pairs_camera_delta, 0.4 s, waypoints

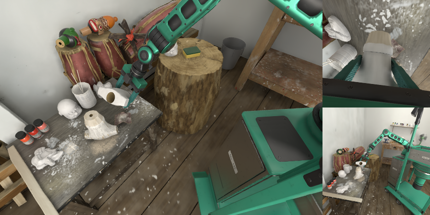R -201 -47 810, -55 62 56, 60 76 -25, 87. Camera 733, 0 -61 -79

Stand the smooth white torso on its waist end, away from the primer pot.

position x=+27 y=+9 z=-9 rotation rx=-13.7 ry=-5.9 rz=+9.7 grip=-10
